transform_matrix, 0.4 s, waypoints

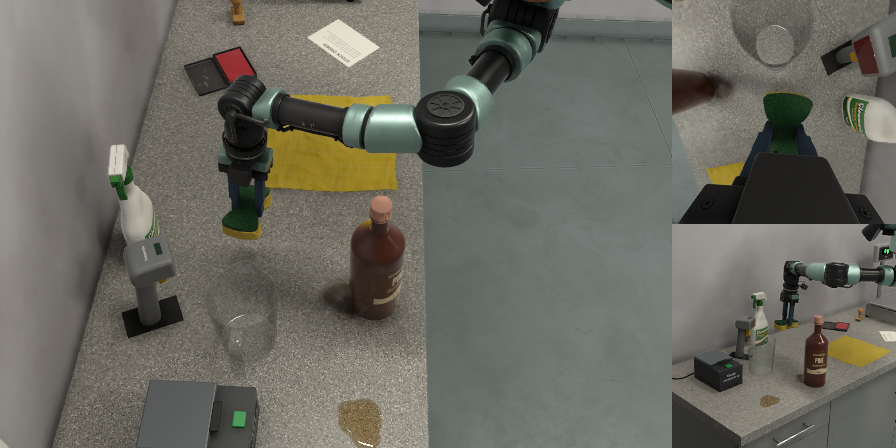R 420 -319 191, 5 -4 -100, 26 -97 5, 30. Camera 1073 179 1217, -54 -27 -80, -45 89 0
matrix: 0.965 0.257 0.053 0.420 0.259 -0.965 -0.041 -0.319 0.041 0.054 -0.998 0.191; gripper: 0.030

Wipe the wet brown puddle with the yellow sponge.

matrix: 0.973 0.224 0.055 0.462 0.226 -0.974 -0.030 -0.231 0.046 0.041 -0.998 0.217; gripper: 0.027
